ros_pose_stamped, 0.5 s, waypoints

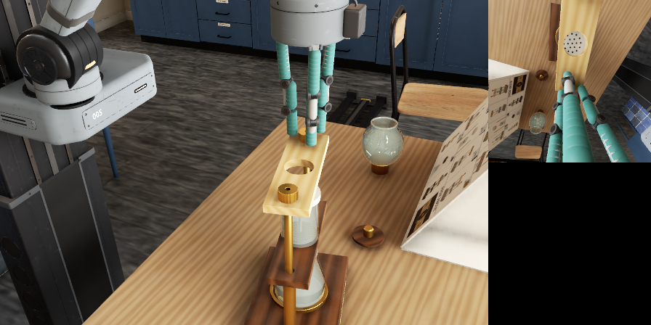R 581 -23 281, 0 -1 -100, -45 -89 1, 33. Camera 835 -647 638, -43 74 -52, 88 48 -6
pose: {position: {x: 0.5805, y: -0.0227, z: 0.2815}, orientation: {x: 0.973, y: -0.231, z: 0.002, w: 0.005}}
gripper: {position: 0.0325}

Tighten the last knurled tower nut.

pose: {position: {x: 0.5804, y: -0.0233, z: 0.2812}, orientation: {x: 0.950, y: 0.312, z: -0.004, w: 0.003}}
